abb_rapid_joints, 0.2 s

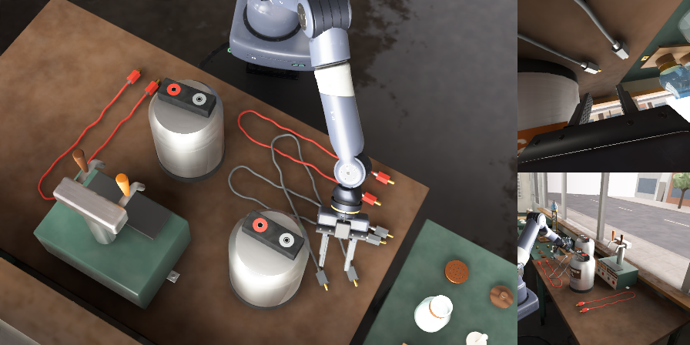R joints -25 58 64 -56 23 72, 736 233 86, 74 -2 -67, 3 100 0, 46. Torso joints 425. Camera 1224 89 1590, -41 -3 -91, -15 99 3
MoveAbsJ [-24.9,57.7,64.2,-56.1,23.1,72.4], vmax, fine, tool0;
g_MoveTo 46.1;
Set_torso [425.3];

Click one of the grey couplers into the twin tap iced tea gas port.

MoveAbsJ [-24.5,58.2,64.0,-57.3,22.3,72.9], vmax, fine, tool0;
